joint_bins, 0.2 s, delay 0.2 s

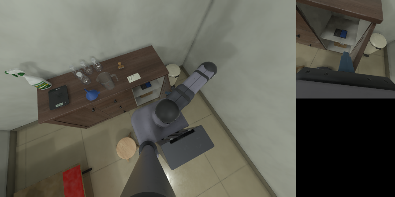R joints 70 82 112 -60 -43 -22, 315 -231 719, 61 5 -79, 11 -99 2, 0. Torso joints 915. Camera -9 125 1659, 34 -15 -93, -41 -91 0

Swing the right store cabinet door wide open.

135 127 122 128 130 136 0 128
